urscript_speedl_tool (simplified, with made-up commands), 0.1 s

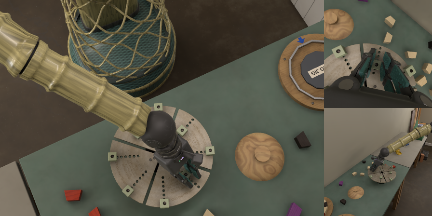R 72 1155 196, 35 88 -31, -66 0 -75, 22. Camera 1290, 0 95 32, 100 0 0

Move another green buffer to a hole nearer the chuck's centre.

speedl(in_tool([-0.001, 0.001, 0.000, 0.00, 0.00, 0.00]), a=5)
rq_move(169)
